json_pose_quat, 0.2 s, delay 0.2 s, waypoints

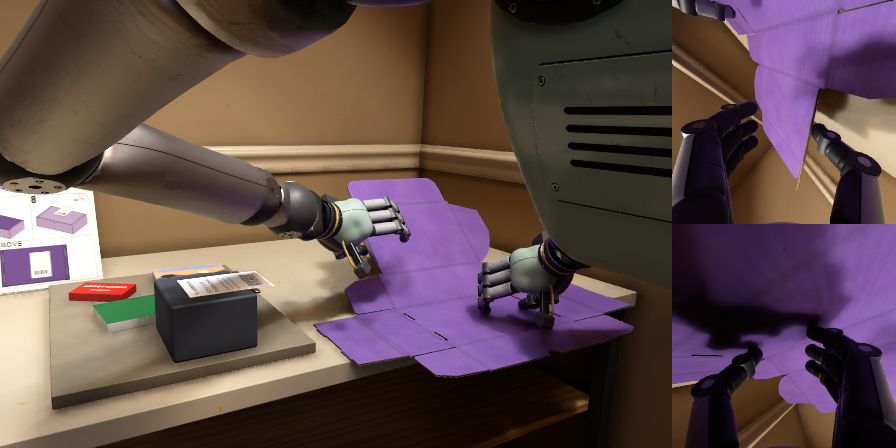R 530 -269 27, 73 -12 -67, 35 91 22, 49, tips 0 -34 145, 23 34 146, 0 33 146, -23 33 146. L 659 -93 117, 42 -85 -33, 58 53 -62, 61, tips 0 41 145, 23 -38 146, 0 -38 146, -23 -38 146. Base. Camera -108 340 321, 89 -41 -20, -41 -91 2
{"right": {"position": [0.530, -0.269, 0.027], "rotation": [0.407, 0.208, 0.889, 0.027], "gripper": 0.049, "thumb": [0.000, -0.034, 0.145], "index": [0.023, 0.034, 0.146], "middle": [0.000, 0.033, 0.146], "ring": [-0.023, 0.033, 0.146]}, "left": {"position": [0.659, -0.093, 0.117], "rotation": [0.353, 0.157, 0.800, -0.460], "gripper": 0.061, "thumb": [0.000, 0.041, 0.145], "index": [0.023, -0.038, 0.146], "middle": [0.000, -0.038, 0.146], "ring": [-0.023, -0.038, 0.146]}, "base": [0.000, 0.000, 0.000]}

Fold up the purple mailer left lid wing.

{"right": {"position": [0.530, -0.268, 0.013], "rotation": [0.400, 0.206, 0.893, 0.027], "gripper": 0.050, "thumb": [0.000, -0.035, 0.146], "index": [0.023, 0.031, 0.148], "middle": [0.000, 0.034, 0.147], "ring": [-0.023, 0.034, 0.147]}, "left": {"position": [0.601, -0.099, 0.137], "rotation": [0.389, 0.413, 0.702, -0.430], "gripper": 0.046, "thumb": [0.000, 0.034, 0.144], "index": [0.023, -0.038, 0.147], "middle": [0.000, -0.038, 0.147], "ring": [-0.023, -0.038, 0.147]}, "base": [0.000, 0.001, 0.000]}
